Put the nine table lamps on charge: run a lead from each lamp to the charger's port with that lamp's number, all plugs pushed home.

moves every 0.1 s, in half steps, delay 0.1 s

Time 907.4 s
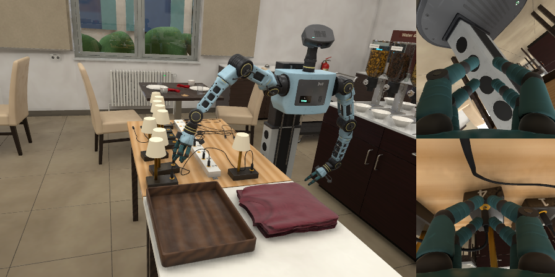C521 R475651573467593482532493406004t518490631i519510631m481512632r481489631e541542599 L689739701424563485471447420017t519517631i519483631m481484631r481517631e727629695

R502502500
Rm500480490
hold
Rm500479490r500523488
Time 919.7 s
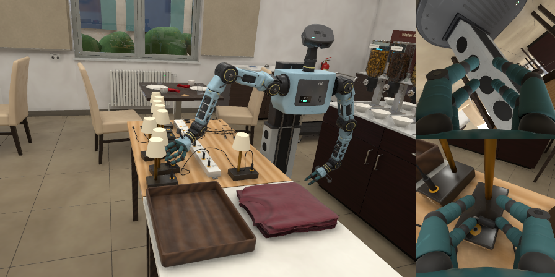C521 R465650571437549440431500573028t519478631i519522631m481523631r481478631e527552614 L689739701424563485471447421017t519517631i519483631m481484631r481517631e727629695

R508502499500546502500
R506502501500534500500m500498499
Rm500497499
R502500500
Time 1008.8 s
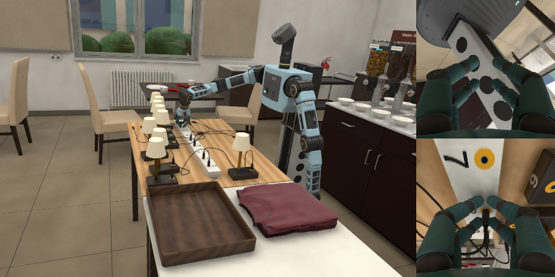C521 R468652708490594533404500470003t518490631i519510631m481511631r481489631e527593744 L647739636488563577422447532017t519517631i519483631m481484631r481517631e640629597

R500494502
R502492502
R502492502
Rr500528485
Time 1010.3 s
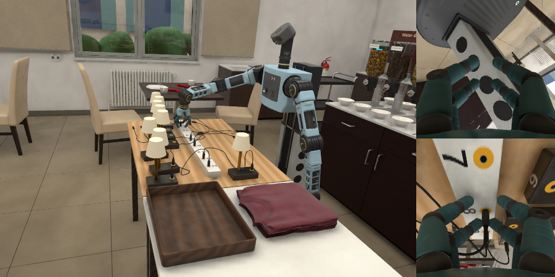C521 R468653708490594533404500470035t518475631i519526631m481512627r481488626e527593744 L647739636488563577422447532017t519517631i519483631m481484631r481517631e640629597

Rm500501498r500500498
Rm500503500r500497500
Rt501500500m500505502r500495503
R502496500t500501500m500508503r500491504
R502490500m500511505r500489505
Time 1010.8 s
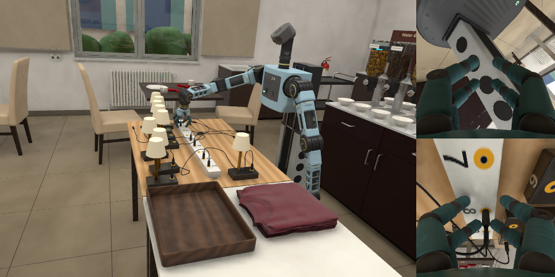C521 R468652708490594533404500470039t518472631i519527631m481515626r481485625e527593744 L647739636488563577422447532017t519517631i519483631m481484631r481517631e640629597

R505476495m500509504r500490504
R507454489m500506503
R509438477496502499500m500503501
R512432467488506496500
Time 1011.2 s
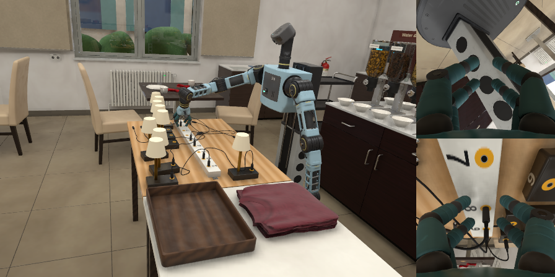C521 R469648707490594533405500470038t518472631i519527631m481526631r481474631e527592744 L647739636488563577422447532017t519517631i519483631m481484631r481517631e640629597

R514440470479510493500
R516454482469512490500
R517456496461514489500t500505500i500495500m500495500r500505500
R516450504457518490500
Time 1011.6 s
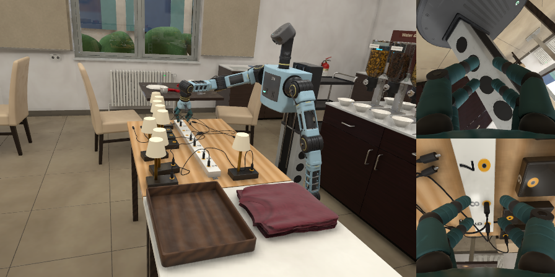C521 R471639702494597522403500475038t518473631i519527631m481527631r481473631e526590747 L647739636488563577422447532017t519517631i519483631m481484631r481517631e640629597

R513436508457522490500t500505500i500495500
R513426508459526493500t500503499i500495499m500496499r500505499
R511416509459526493500t500509497i500486496m500486496r500514496e509488552
R512412514458526495500t500503499i500495499m500495499r500505499e511486556
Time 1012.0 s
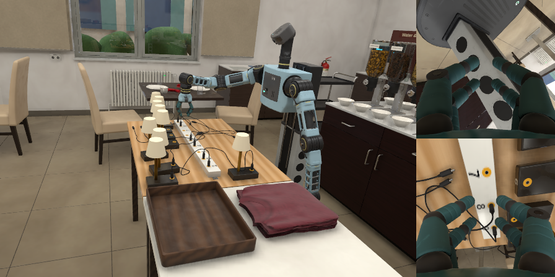C521 R473630702499600499401499487025t518479630i519521631m481521630r481480630e528590755 L647739636488563577422447532017t519517631i519483631m481484631r481517631e640629597

R514410520456524496500t500507498i500490497m500490497r500510497
R513410524456524496500t500496502i500507502m500507502r500493502
R513404528456524498500
R511398528458524501500
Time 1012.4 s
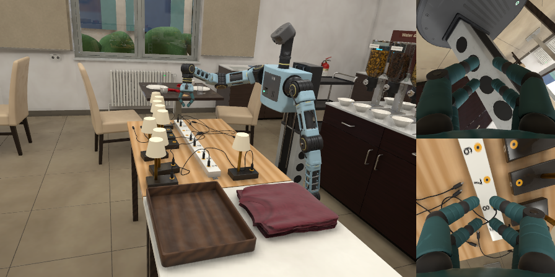C521 R474617704500598479400499499013t518484629i519513629m481513629r481487629e530588762 L647739636488563577422447532017t519517631i519483631m481484631r481517631e640629598

R507394527460524501500
R503396525464526501500
R499410526469524502500
R496434530477520503500
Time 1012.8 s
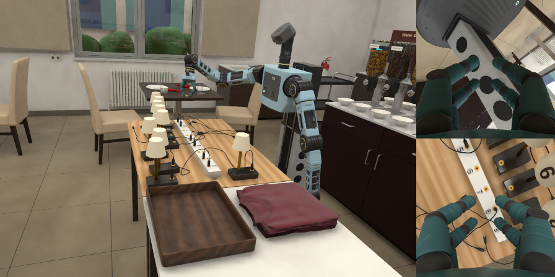C521 R475599708494590456401500514025t518479631i519521631m481521631r481479631e533586771 L647739636488563577422447532017t519517631i519483631m481484631r481517631e640629598

R496458528483514504500
R497478520
hold
R499496504498502500500
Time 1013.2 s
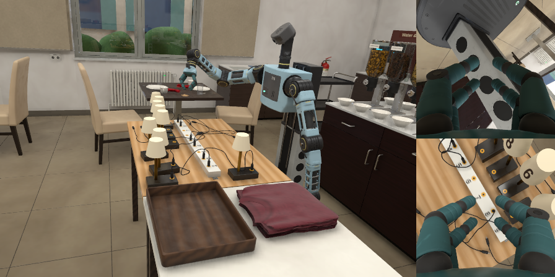C521 R474592711488585449402500522026t518479631i519521631m481521631r481479631e535586775 L647739636488563577422447532017t519517631i519483631m481484631r481517631e640629598

hold
hold
hold
R504504501 L502504500e500504498
R502516500e500516502 L502518500e500518498
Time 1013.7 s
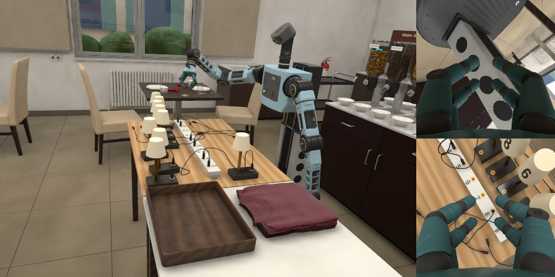C521 R474592712488585449403500522026t518479631i519521631m481521631r481479631e535586775 L647739636488563577422447532017t519517631i519483631m481484631r481517631e640629598

R502534500e500532500 L502534500e500534498
R502546500e500546500 L500548500e500548498
R502546500e500548500 L500548500e500548498
R502532500e500536500 L500536500e500536498
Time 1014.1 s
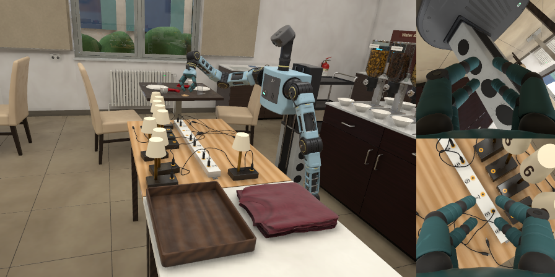C521 R474598712488585449403500522026t518479631i519521631m481521631r481479631e535592775 L647744636488563577422447532017t519517631i519483631m481484631r481517631e640636598

hold
hold
hold
hold
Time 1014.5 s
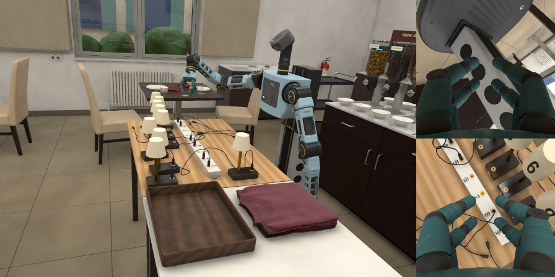C521 R474600712488585449403500522026t518479631i519521631m481521631r481479631e535594775 L647748636488563577422447532017t519517631i519483631m481484631r481517631e640638598

R491524507494498501500
R482548516488496502500
R477576537477492505500
R482594562471488506500
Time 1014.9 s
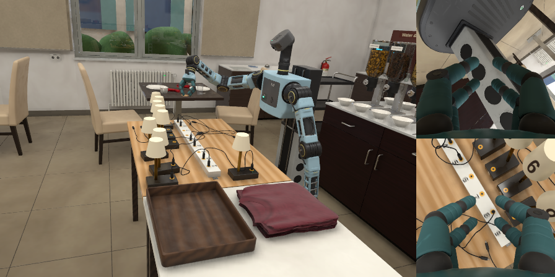C521 R473603712489584446402500522026t518479631i519521631m481521631r481479631e536596776 L647748636488563577422447532017t519517631i519483631m481484631r481517631e640638598

R493602586467486506500
R505602600465486506500
R514602607465486506500
R518600609465486506500
